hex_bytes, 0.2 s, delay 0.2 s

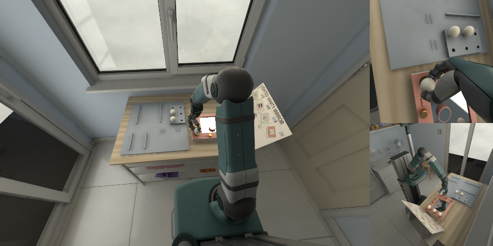R 80 684 477, 41 79 -45, -54 61 58, 33, tips 16 23 124, 24 71 125, 6 72 125. Base. Head -5 52. Camera 1528, 0 79 62, 100 0 0

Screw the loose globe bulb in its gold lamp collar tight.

7EF7FF804806B3BC47CF1800800800800800800800800800800800800800800
